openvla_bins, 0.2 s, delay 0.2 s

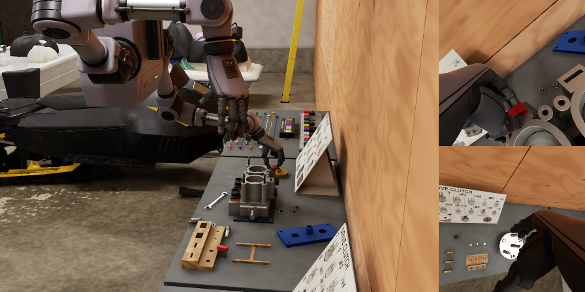R 2 -63 1081, -33 75 58, 62 63 -46, 96, tips 15 -12 123, 26 105 124, 5 106 125, -16 106 122, -40 102 103. L 227 84 2105, 6 94 34, -98 0 18, 16, tips 15 -29 124, 22 -60 126, 5 -60 125, -12 -43 55, -28 -40 51. Base. Camera 1753, -2 -94 -33

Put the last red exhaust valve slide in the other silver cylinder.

128 128 128 128 128 128 255 128 128 128 128 128 128 128 128 128 128 128 128 128 128 128 128 127 128 128 128 128 71 128 126 128 128 128 128 128 128 128 128 129 131 128 129 130 128 128 128
